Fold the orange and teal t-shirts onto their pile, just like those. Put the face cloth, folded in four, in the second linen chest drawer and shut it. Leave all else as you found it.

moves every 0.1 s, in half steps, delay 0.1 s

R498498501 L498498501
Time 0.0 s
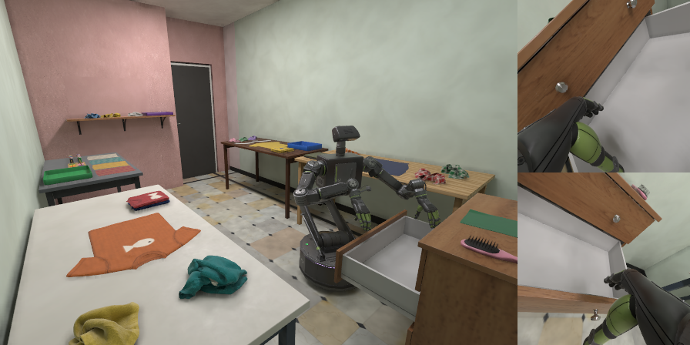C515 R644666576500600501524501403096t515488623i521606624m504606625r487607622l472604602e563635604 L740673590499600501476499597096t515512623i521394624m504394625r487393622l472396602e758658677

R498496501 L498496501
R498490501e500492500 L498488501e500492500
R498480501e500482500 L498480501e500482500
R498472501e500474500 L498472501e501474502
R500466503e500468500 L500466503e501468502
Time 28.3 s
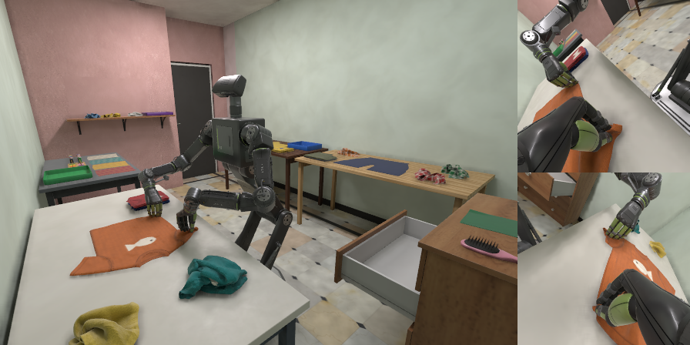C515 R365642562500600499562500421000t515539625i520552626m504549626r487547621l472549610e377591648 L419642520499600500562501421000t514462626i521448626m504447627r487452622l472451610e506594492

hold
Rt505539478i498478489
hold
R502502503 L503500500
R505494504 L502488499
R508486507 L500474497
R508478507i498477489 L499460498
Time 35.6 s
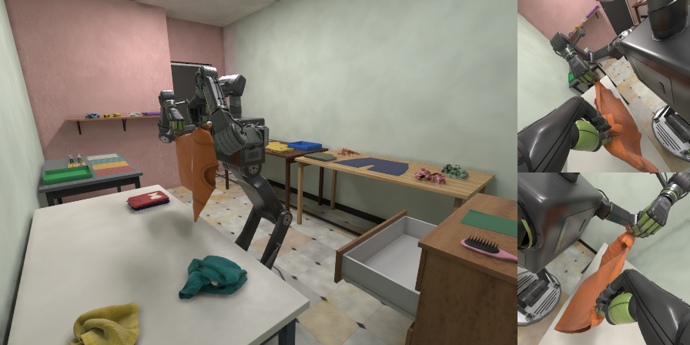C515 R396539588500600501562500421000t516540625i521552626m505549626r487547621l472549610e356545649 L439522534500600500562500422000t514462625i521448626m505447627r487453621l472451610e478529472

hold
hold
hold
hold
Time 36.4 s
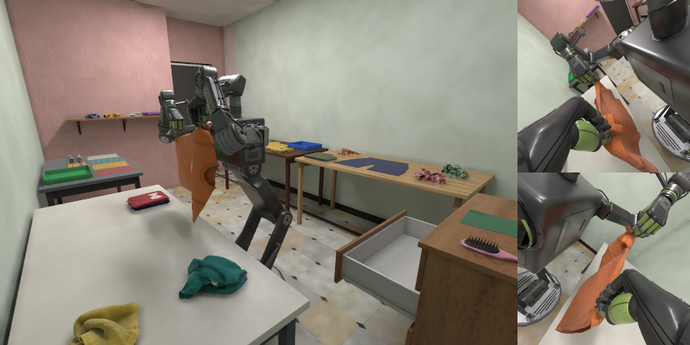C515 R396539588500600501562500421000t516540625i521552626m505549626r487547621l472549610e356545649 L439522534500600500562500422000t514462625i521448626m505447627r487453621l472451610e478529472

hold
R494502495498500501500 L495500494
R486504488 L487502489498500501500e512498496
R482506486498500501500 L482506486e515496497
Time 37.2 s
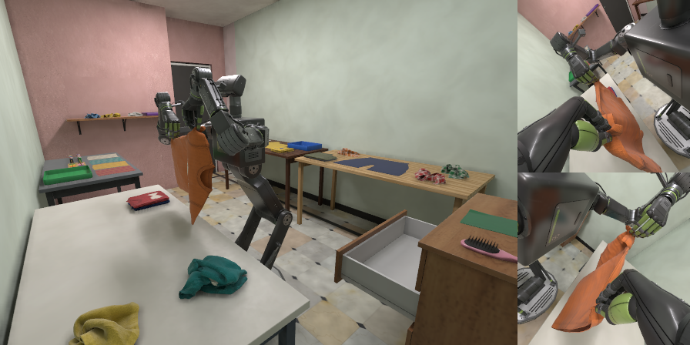C515 R390541584498600499562500421000t516540625i521552626m505549626r487547621l472549610e356547648 L433524529499600499562500422000t514462625i521448626m505447627r487453621l472451610e480529471

R477512482498500501500 L477510482497500502500
R477512482497500502500 L479512481
R477514482498500504500 L479512481497500502500
R476516481498500504500 L477514482498502504500
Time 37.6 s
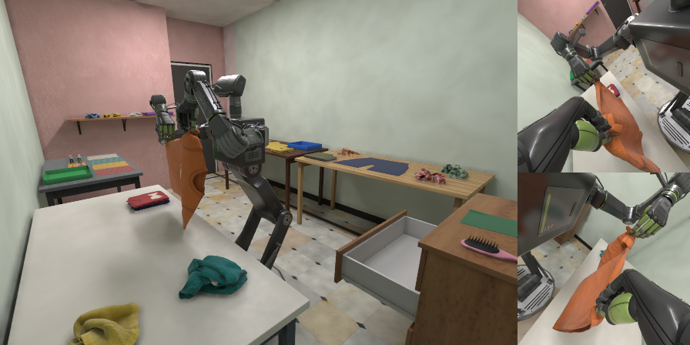C515 R385544579497600498562500421000t516540625i521552626m505549626r487547621l472549610e356550647 L428527525498600498562500422000t514462625i521448626m505447627r487453621l472451610e480532471

R476516481497500502500 L476516481
R475518479497500502500 L475518479497500502500
R475520479498500504500 L475518479
R475520479498500504500 L475520479498500504500
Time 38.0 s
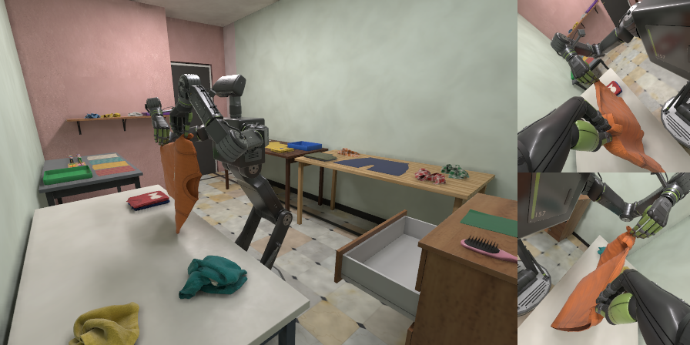C515 R379548575496600496562500421000t516540625i521552626m505549626r487547621l472549610e356552646 L422531521496600496562500421000t514462625i521448626m505447627r487453621l472451610e479535471

R472522478498500504500 L473522477498500504500
R472524478498500504500 L475524476498500504500
R472526478498500504500 L473526477498500504500
R473528477496500505500 L473526477495500504500
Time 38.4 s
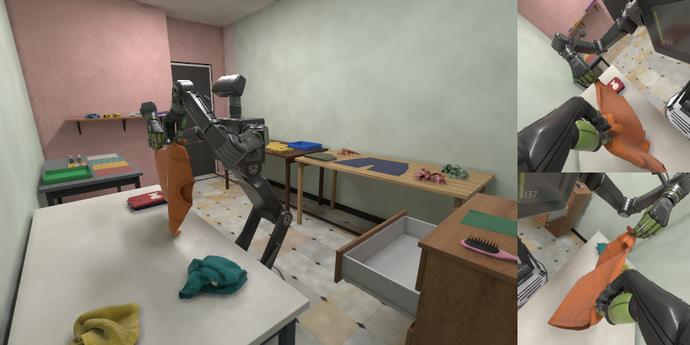C515 R372554570493600495562500421000t516540625i521552626m505549626r487547621l472549610e356555644 L415536515493600495561500421000t514462625i521448626m505447627r487453621l472451610e478539471

R473530477 L473528477495500504500
R472530478497500502500 L473530477
R472532478497500502500 L473532477498500504500
R472534478496500505500 L473532477496500505500
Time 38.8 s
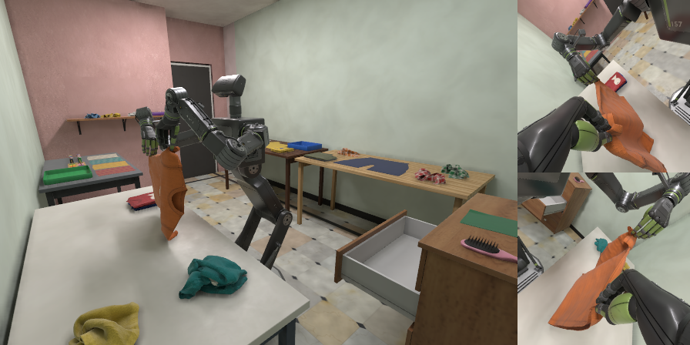C515 R366561564491599492562500422000t516540625i521552626m505549626r487547621l472549610e357558643 L409543510491599493561500421000t514462625i521448626m505447627r487453621l472451610e478542472

R473536480 L473534477
R475536479498500504500 L472534478498500504500
R473536477498500504500 L475536479498498504500
R473536480498500504500 L475536479498498504500
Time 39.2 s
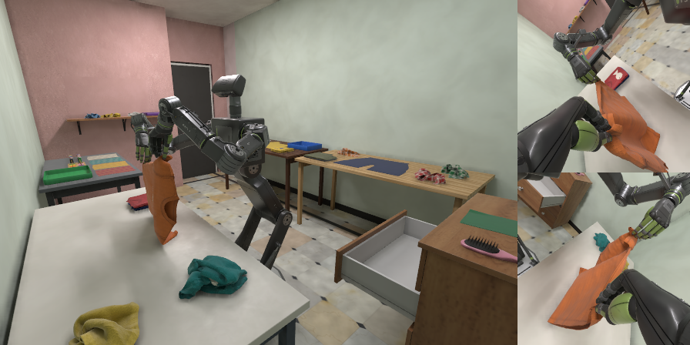C515 R359569559489599491562500422000t516540625i521552626m505549626r487547621l472549610e358562641 L402551505489599491561500421000t514462625i521448626m505447627r487453621l472451610e477547472

R473538480496500505500 L475538479497500502500
R476540481 L476538481495500504500
R476540481497500502500 L476540481496500505500
R476538481497502502500 L477540479
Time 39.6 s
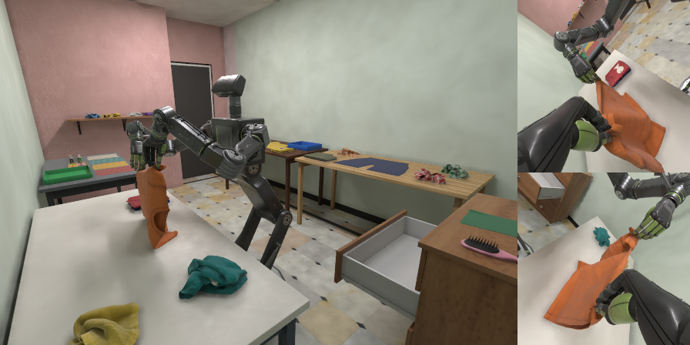C515 R353578555486598489562500422000t516540625i521552626m505549626r487547621l472549610e359565640 L396560500486598489562500421000t514462625i521448626m505447627r487453621l472451610e477551473

R477540482498502504500 L477540479497500502500
R478540484498500504500 L480538483497500502500
R478540484498500504500 L480540483498500504500
R481538484498500504500 L479540485498500504500
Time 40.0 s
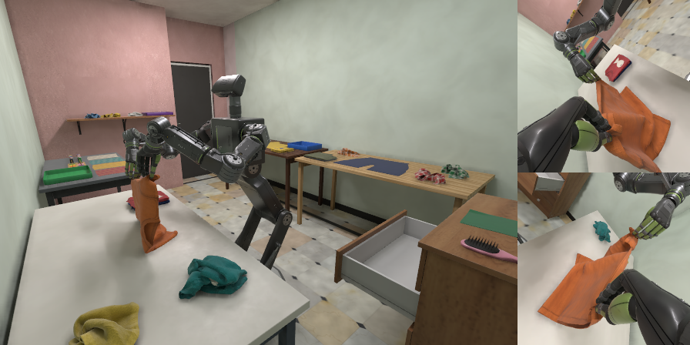C515 R348587550484598488562500421000t516540625i521552626m505549626r487547621l472549610e360569638 L391569496485598488562500421000t514462625i521448626m505447627r487453621l472451610e476555474

R481538484498500504500 L481540484497500502500
R481538484497500502500 L481536484497500502500
R482538486497500502500 L484536485498500504500
R483536487498500504500 L485536486
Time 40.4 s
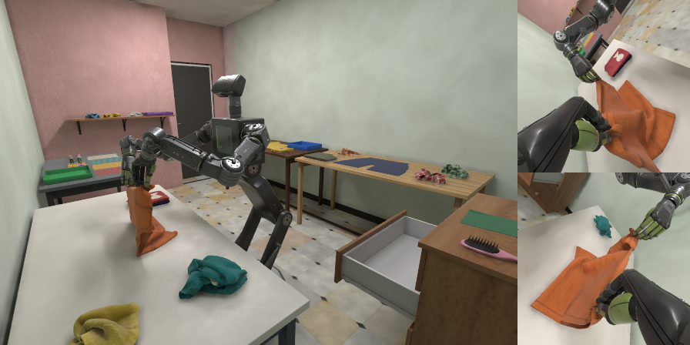C515 R343596547483597486562500421000t516540625i521552626m505549626r487547621l472549610e362572635 L386578492483597486562500421000t514462625i521448626m505447627r487453621l472451610e475559476

R486534488498500504500 L486534488497500502500
R487532489 L486534491
R486532491498500501500 L487532489
R487530489497500502500 L487530489500498503500
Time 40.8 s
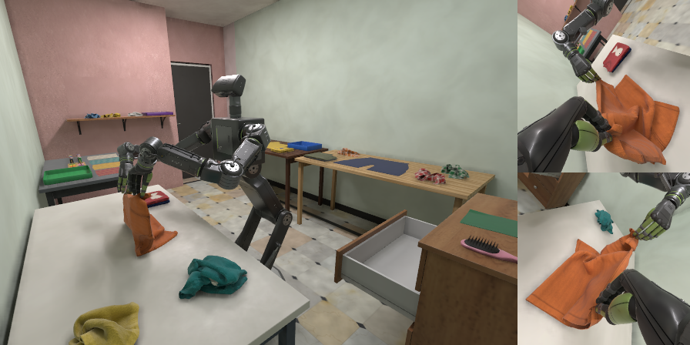C515 R340604544481597485562500422000t516540625i521552626m505549626r487547621l472549610e363574633 L382587490481597485561499421000t514462625i521448626m505447627r487453621l472451610e474563477

R490528493 L490526490
R495516496 L496516495498500501500
L500502500
hold
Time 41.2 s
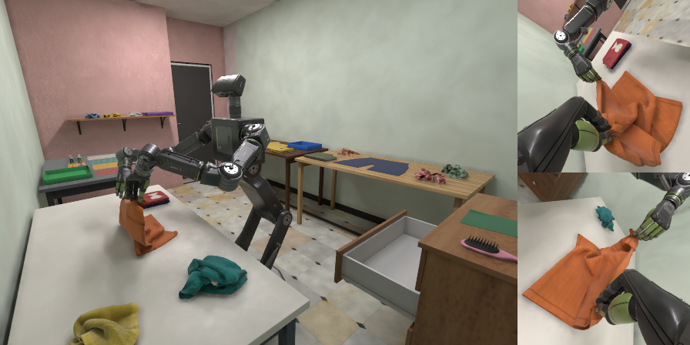C515 R337609542480597483562499422000t516540625i521552626m505549626r487547621l472549610e364576631 L380592488480597484562500421000t514462625i521448626m505447627r487453621l472451610e474565478

hold
hold
hold
hold
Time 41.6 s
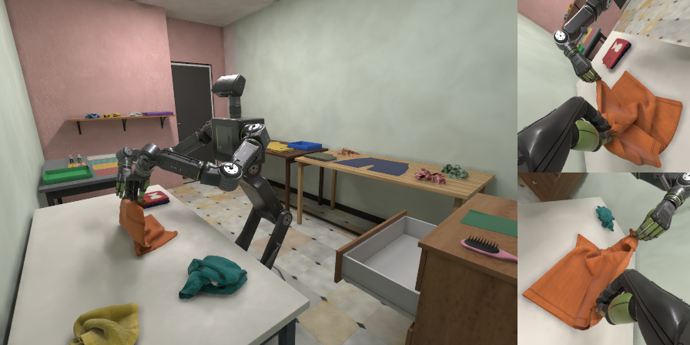C515 R337609542480597483562499422000t516540625i521552626m505549626r487547621l472549610e364576631 L380591488480597484562500421000t514462625i521448626m505447627r487453621l472451610e473565478

hold
hold
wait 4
B505500500
B515500500
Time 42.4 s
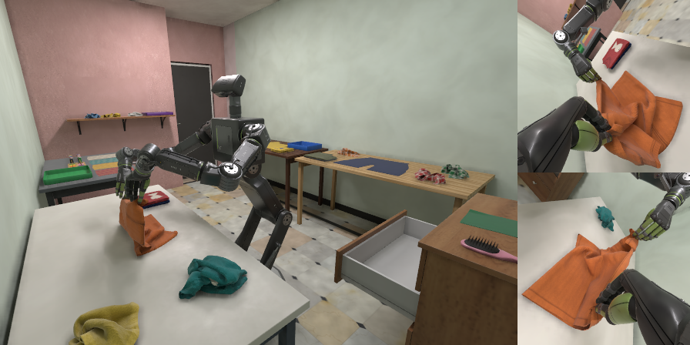C515 R337609542480597483562499422000t516540625i521552626m505549626r487547621l472549610e364576631 L380591488480597484562500421000t514462625i521448626m505447627r487453621l472451610e473565478

B527500500
B537500500
L495504494500500500500 B542499500
L496502495 B540499500
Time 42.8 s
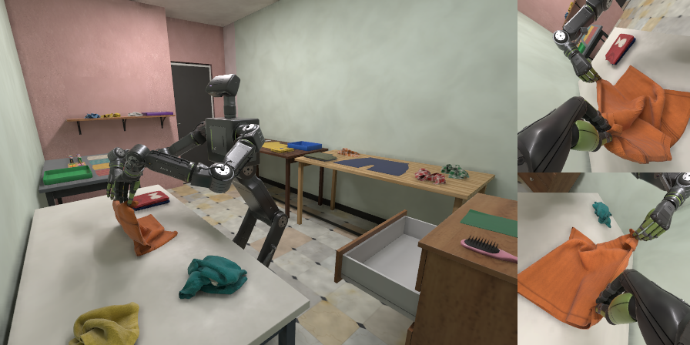C515 R328609534480596483562499422000t516540625i521552626m505549626r487547621l472549610e356576625 L371591480480597484562500421000t514462625i521448626m505447627r487453621l472451610e465565472

B534500500
B524500500
B510500500
hold
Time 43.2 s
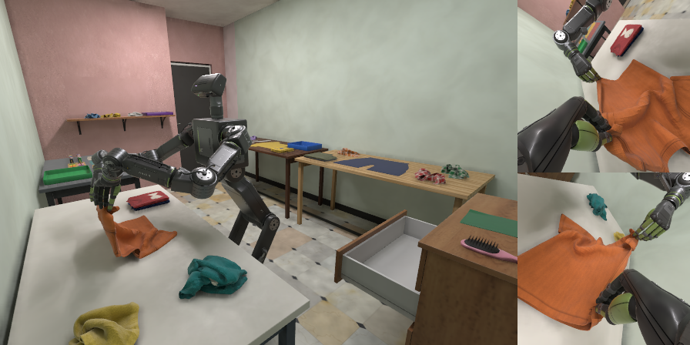C515 R316609526480597484562499422000t516540625i521552626m505549626r487547621l472549610e344576616 L359592471480597484562500421000t514462625i521448626m505447627r487453621l472451610e454565463

hold
hold
hold
hold
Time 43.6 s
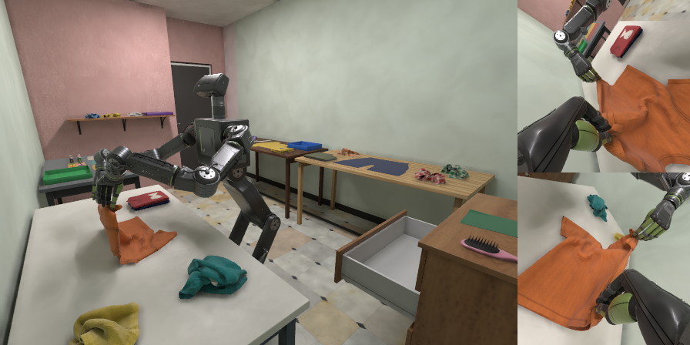C515 R318608527480596483562499422000t516540625i521552626m505549626r487547621l472549610e344576616 L361591473480597484562500421000t514462625i521448626m505447627r487453621l472451610e454565463

hold
hold
hold
hold
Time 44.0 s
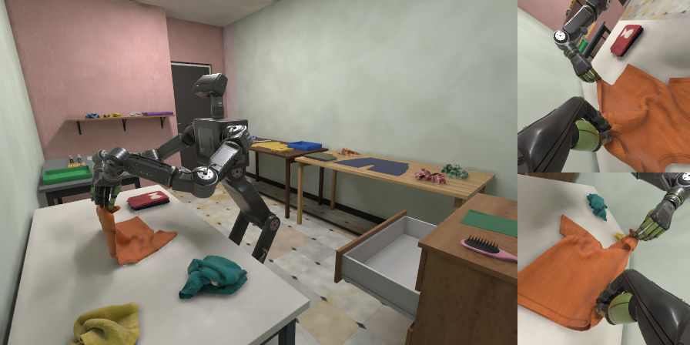C515 R317609526480597483562499422000t516540625i521552626m505549626r487547621l472549610e344576616 L360592472480597484562500421000t514462625i521448626m505447627r487453621l472451610e454565463

hold
hold
hold
hold
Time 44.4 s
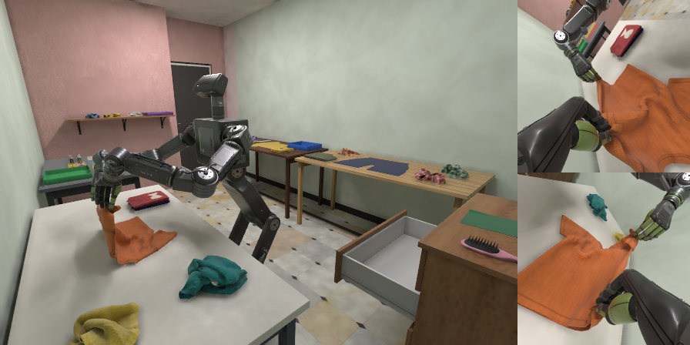C515 R317609526480597483562499422000t516540625i521552626m505549626r487547621l472549610e344576616 L360591472480597484562500421000t514462625i521448626m505447627r487453621l472451610e454565463

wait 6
L501498502
R498502497498500501500 L498502497498498501500
R492506493497502502500 L494506492498498504500
R490508490495504504500 L493510490498498507500
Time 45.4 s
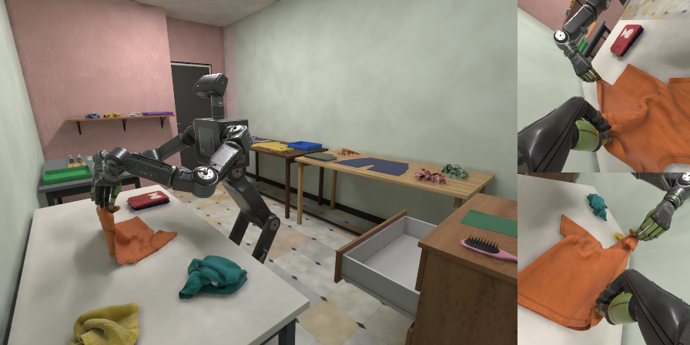C515 R317609526480596483562499422000t516540625i521552626m505549626r487547621l472549610e344576616 L360592472480597483562500422000t514462625i521448626m505447627r487453621l472451610e453565463

R487510489495504506500 L490510490498498507500
R486512488495502506500 L489512488496496505500
R485512486494502505500 L488512487496496508500
R485514486494504505500 L487514485496496508500
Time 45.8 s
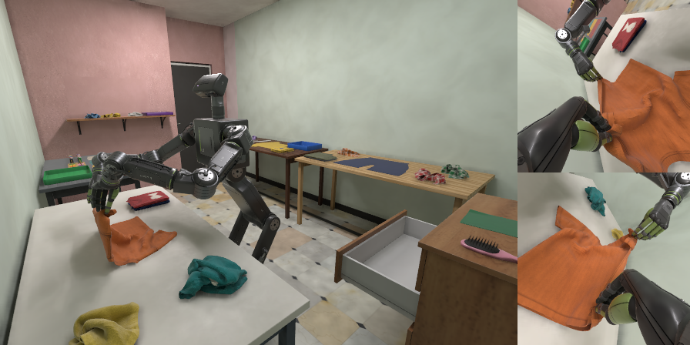C515 R314612523476595480560498420000t516540625i521552626m505549626r487547621l472549610e345577614 L357595469476595481564501423000t514462625i521448626m505447627r487453621l472451610e453567464

R485514486495504506500 L485514483496496508500
R482514486493504508500 L485514486496496508500
R483514483493504508500 L485516486494496509500
R483516483492506506500 L484516485495496511500
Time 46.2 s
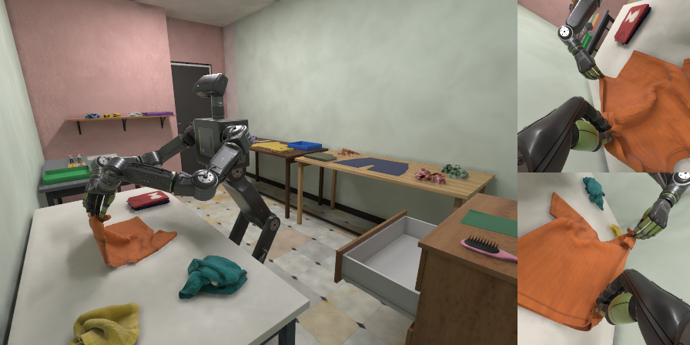C515 R310615520472593476558497419000t516540625i521552626m505549626r487547621l472549610e346579612 L353598466471593478566502424000t514462625i521448626m505447627r487453621l472451610e453569465

R483516483492506506500 L484516485495496511500
R481516484493504508500 L484516485496494508500
R481516484493504508500 L485516483496494508500
R481516484493504508500 L485516483494496509500
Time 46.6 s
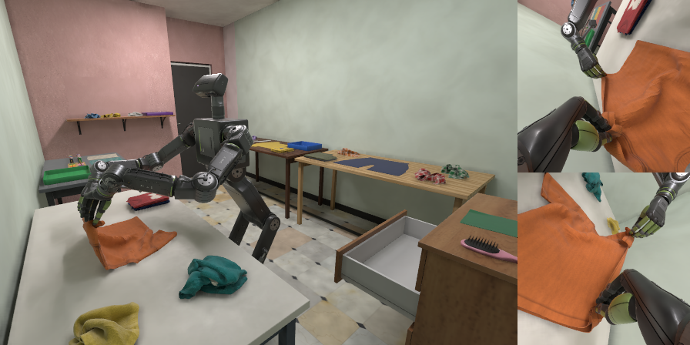C515 R305619516467590473556495417000t516540625i521552626m505549626r487547621l472549610e347580609 L349602462466590474568504427000t514462625i521448626m505447627r487453621l472451610e453571466

R483514483492504506500 L484516485494496509500
R483514483492504506500 L485514486496496508500
R482514486493504508500 L487514485496496508500
R485512486493504508500 L487514485496496508500
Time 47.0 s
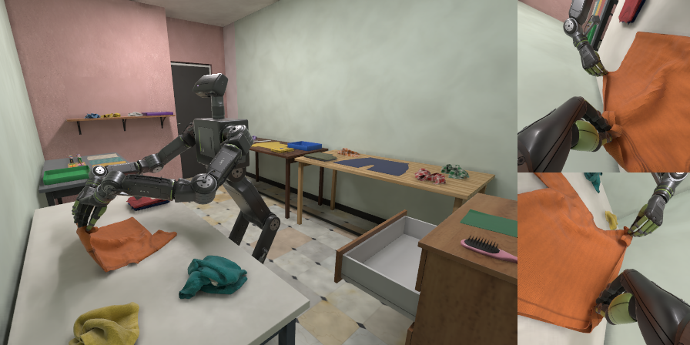C515 R301623511462587469553493416000t516540625i521552626m505549626r487547621l472549610e348581605 L345606458461587470570506429000t514462625i521448626m505447627r487453621l472451610e451573468

R486512488495504506500 L488514487496496508500
R486512488495504504500 L487512489496496508500
R487510489495504504500 L490510490496496508500
R489508491495504506500 L490508490498498507500
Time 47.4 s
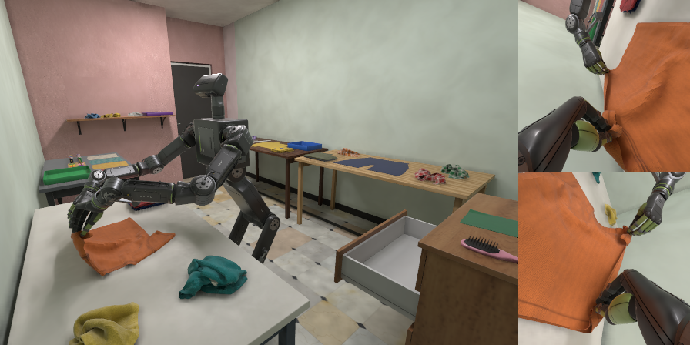C515 R297626508458584466551491415000t516540625i521552626m505549626r487547621l472549610e350582602 L342610455458584467571508430000t514462625i521448626m505447627r487453621l472451610e450575469

R491508491 L493508490498498504500
R496504495497502502500 L496502495498498504500
L500498500
R504498502500500500500
